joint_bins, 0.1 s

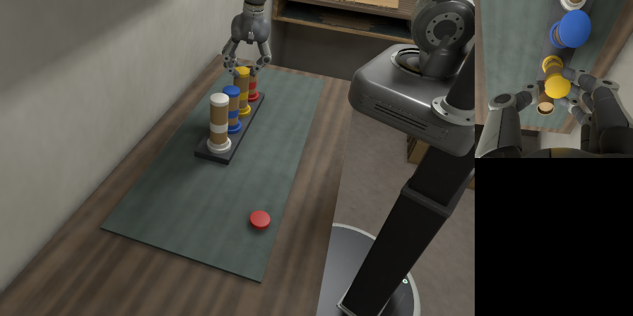R joints -22 29 -13 120 8 34 -49, 525 92 193, 6 4 -100, 80 59 7, 44, tips 0 -27 174, 30 21 175, 0 40 179, -30 20 175. Torso joints 912. Base. Camera -108 875 720, 47 -58 -67, -75 -67 5

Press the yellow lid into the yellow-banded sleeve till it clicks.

128 128 128 128 128 128 128 79 128 127 128 128 129 128 128 129 128 128 129 128 128 128 128 128
